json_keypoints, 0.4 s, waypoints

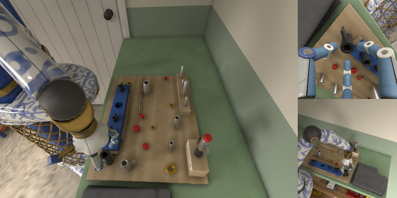R 362 -301 951, 0 0 -100, -26 96 0, 44, tips 0 -30 147, 26 15 147, -26 15 147. Base. Camera 532 -466 1402, -6 64 -76, 100 4 -4
{"arm": {"points": [362.0, -300.8, 1070.8, 370.5, -331.4, 950.8, 353.7, -269.7, 950.9], "thumb": [0.0, -29.9, 146.5], "index": [26.0, 15.2, 146.8], "middle": [-26.0, 14.8, 146.9]}, "base": [0.0, 0.0, 0.000]}

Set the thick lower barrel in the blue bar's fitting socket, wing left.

{"arm": {"points": [362.5, -300.2, 1063.7, 369.8, -327.0, 943.7, 355.3, -273.7, 943.7], "thumb": [0.0, -27.9, 146.0], "index": [23.0, 13.2, 145.8], "middle": [-22.5, 13.3, 145.9]}, "base": [-0.1, -0.2, 0.000]}
